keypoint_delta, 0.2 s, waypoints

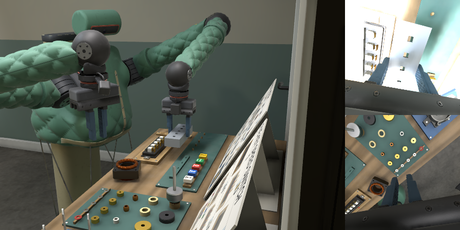R -190 293 828, 0 100 0, -76 0 -65, 18. L 18 416 1180, 0 100 1, 95 0 -32, 54. Camera 491, 0 29 96, 100 1 0

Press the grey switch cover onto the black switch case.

R500500500 L479500504490500503515501494
